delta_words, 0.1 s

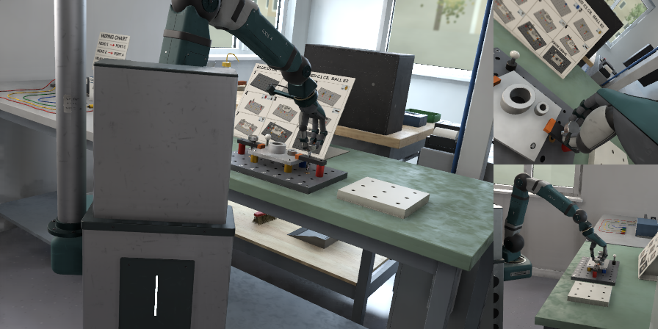R 207 319 1368, 2 100 -4, 70 2 72, 22, tips 15 28 124, 21 63 125, 4 65 125. Base. Camera 1272, 2 28 96, 100 -9 0

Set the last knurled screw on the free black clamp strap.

R down 11 tipaway 0 close 15t501514496i499490497m500495498 B500500500
